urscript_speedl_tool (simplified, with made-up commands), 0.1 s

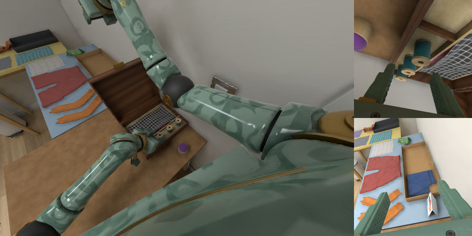R -275 142 537, -60 48 64, 73 0 68, 73. L -90 517 254, 38 74 55, -82 0 57, 54. Base. Camera 620, 0 82 57, 100 0 0

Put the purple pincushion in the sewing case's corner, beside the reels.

right: speedl(in_tool([0.000, 0.000, 0.000, 0.00, 0.00, 0.00]), a=5)
right: rq_move(86)
left: speedl(in_tool([0.003, -0.122, -0.010, 0.18, -0.02, 0.15]), a=5)
left: rq_move(122)
set_base([0.000, 0.000, 0.00])
